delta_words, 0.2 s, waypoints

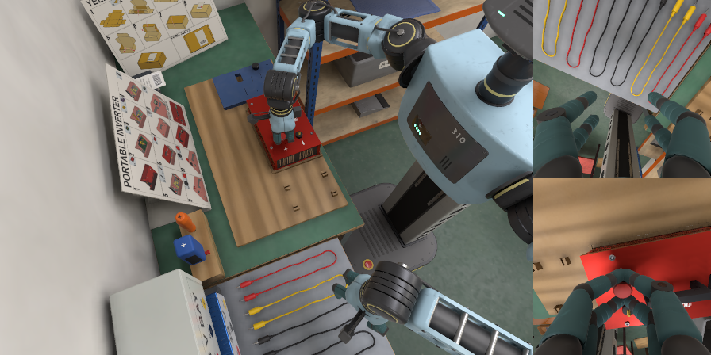R -3 793 515, 0 100 -1, -18 1 98, 0, tips 20 -1 129, 19 5 131, -19 5 131, -19 -1 128. L 151 713 49, 0 100 0, -72 0 69, 66, tips 18 41 131, 19 -41 131, -19 -41 131, -19 41 131. Base. Camera 896, -6 90 43, 100 6 0

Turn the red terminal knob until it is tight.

R up 2 cw 37 open 1t498524482i500461466m500463468r500532473 L right 0 open 1t500501500i500500500m500500500r500500500 B500500500
